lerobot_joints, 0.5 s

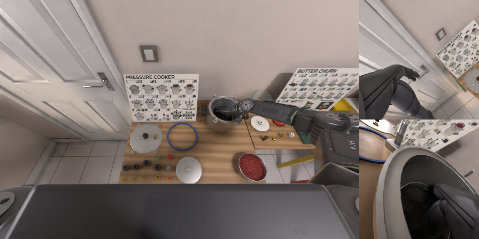R joints 65 51 -102 72 114 -28 -46, 530 -273 47, -9 -2 -100, 66 75 -7, 81, tips 2 -7 101, 19 109 90, 2 111 90, -11 110 88, -26 106 69. L joints 55 132 -30 118 124 -68 4, 304 442 543, 0 0 -100, -100 0 0, 81, tips 13 11 103, 20 -89 104, 5 -90 105, -9 -33 56, -18 -32 51. Torso joints 889. Base. Head 0 58. Camera 122 0 695, 53 0 -85, 0 -100 0
{"right_j1.pos": 64.6, "right_j2.pos": 50.5, "right_j3.pos": -102.3, "right_j4.pos": 72.4, "right_j5.pos": 114.2, "right_j6.pos": -28.4, "right_j7.pos": -45.7, "right_grip.pos": 100, "right_thumb_x.pos": 2.0, "right_thumb_y.pos": -7.2, "right_thumb_z.pos": 100.9, "right_index_x.pos": 19.1, "right_index_y.pos": 109.0, "right_index_z.pos": 90.3, "right_middle_x.pos": 2.3, "right_middle_y.pos": 110.8, "right_middle_z.pos": 90.5, "right_ring_x.pos": -11.2, "right_ring_y.pos": 109.9, "right_ring_z.pos": 88.2, "right_little_x.pos": -26.0, "right_little_y.pos": 105.6, "right_little_z.pos": 69.3, "left_j1.pos": 55.0, "left_j2.pos": 131.6, "left_j3.pos": -30.1, "left_j4.pos": 118.4, "left_j5.pos": 123.7, "left_j6.pos": -67.8, "left_j7.pos": 3.9, "left_grip.pos": 100, "left_thumb_x.pos": 12.7, "left_thumb_y.pos": 10.6, "left_thumb_z.pos": 103.2, "left_index_x.pos": 19.9, "left_index_y.pos": -88.9, "left_index_z.pos": 104.3, "left_middle_x.pos": 5.3, "left_middle_y.pos": -89.6, "left_middle_z.pos": 105.2, "left_ring_x.pos": -8.7, "left_ring_y.pos": -33.3, "left_ring_z.pos": 55.7, "left_little_x.pos": -18.4, "left_little_y.pos": -32.4, "left_little_z.pos": 50.5, "t1.pos": 889.0, "forward.pos": 0.0, "left.pos": 0.0, "turn_left.pos": 0.0, "pan.pos": -0.1, "tilt.pos": 58.0}

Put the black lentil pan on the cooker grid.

{"right_j1.pos": 59.8, "right_j2.pos": 48.9, "right_j3.pos": -94.1, "right_j4.pos": 66.3, "right_j5.pos": 121.6, "right_j6.pos": -33.3, "right_j7.pos": -61.0, "right_grip.pos": 79, "right_thumb_x.pos": 14.8, "right_thumb_y.pos": 19.9, "right_thumb_z.pos": 105.9, "right_index_x.pos": 17.2, "right_index_y.pos": 88.1, "right_index_z.pos": 100.4, "right_middle_x.pos": 3.3, "right_middle_y.pos": 97.8, "right_middle_z.pos": 96.8, "right_ring_x.pos": -10.5, "right_ring_y.pos": 104.4, "right_ring_z.pos": 93.2, "right_little_x.pos": -24.0, "right_little_y.pos": 100.0, "right_little_z.pos": 75.7, "left_j1.pos": 54.9, "left_j2.pos": 131.5, "left_j3.pos": -30.0, "left_j4.pos": 118.3, "left_j5.pos": 123.7, "left_j6.pos": -67.7, "left_j7.pos": 3.9, "left_grip.pos": 100, "left_thumb_x.pos": 12.7, "left_thumb_y.pos": 10.4, "left_thumb_z.pos": 103.3, "left_index_x.pos": 19.9, "left_index_y.pos": -89.0, "left_index_z.pos": 104.3, "left_middle_x.pos": 5.4, "left_middle_y.pos": -89.6, "left_middle_z.pos": 105.2, "left_ring_x.pos": -8.7, "left_ring_y.pos": -33.4, "left_ring_z.pos": 56.2, "left_little_x.pos": -18.1, "left_little_y.pos": -32.3, "left_little_z.pos": 50.6, "t1.pos": 889.0, "forward.pos": 0.0, "left.pos": -0.1, "turn_left.pos": 0.0, "pan.pos": -0.1, "tilt.pos": 58.0}
